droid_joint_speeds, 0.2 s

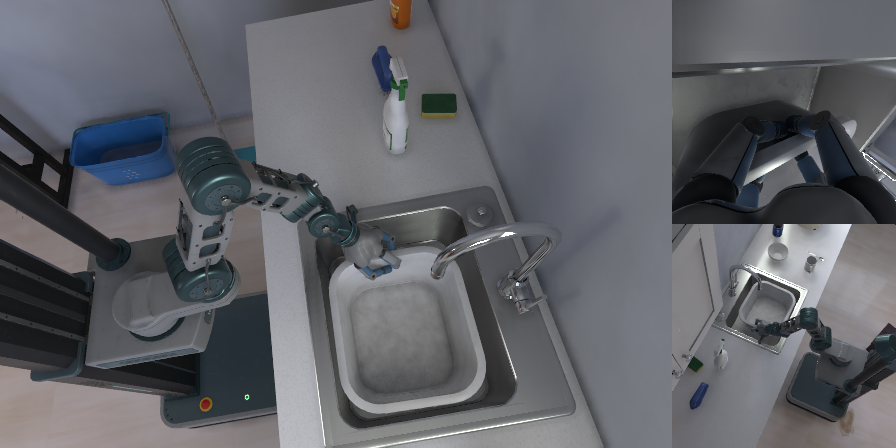R joints -5 -15 21 136 23 -5 60, 635 31 857, 55 -20 -81, 56 -62 54, 2, tips 0 -5 156, 16 0 158, 0 16 155, -15 0 156. Torso joints 569. Camera 535 -327 1845, -2 45 -90, 98 -15 -9

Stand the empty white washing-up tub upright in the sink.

[0.05, 0.02, -0.01, 0.05, -0.12, -0.14, 0.08, 0.99, 0.010, -0.066, 0.030, 0.082, -0.003, 0.036, 0.018, 0.127, 0.078, -0.129, -0.003, 0.078, 0.000]
